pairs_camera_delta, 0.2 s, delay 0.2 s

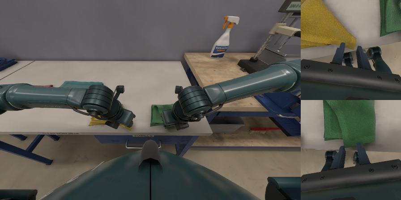R 89 98 430, -8 45 89, 97 -17 17, 29. L -103 96 434, 12 47 88, 92 28 -28, 30. Base. Head 0 46. Camera 1255, 0 -70 -72

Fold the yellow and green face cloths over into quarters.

R: position x=+1 y=+7 z=+10 | L: position x=-2 y=+8 z=+10 | base forward=+0 left=+0 turn_left=+0.0 | head pan=-0.1 tilt=+0.0
